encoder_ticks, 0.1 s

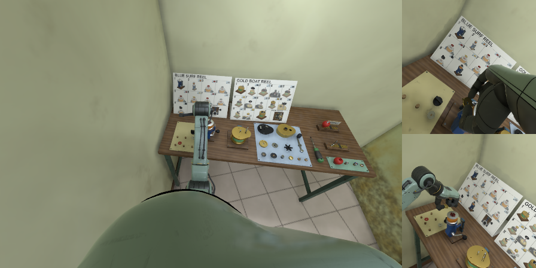R joints 20 23 99 -2 -83 3, 680 -209 193, 3 -1 -100, 92 -40 3, 8, tips 23 36 129, 24 74 130, 8 53 80, -13 50 71. Torso joints 713. Camera 100 -23 884, 57 -19 -80, -31 -95 0
2280,2311,3175,2030,1101,2078,8,23,36,129,24,74,130,8,53,80,-13,50,71,713

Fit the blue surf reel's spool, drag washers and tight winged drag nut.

2329,2319,3184,2064,1083,2026,5,23,37,127,25,70,129,8,53,80,-13,49,72,713
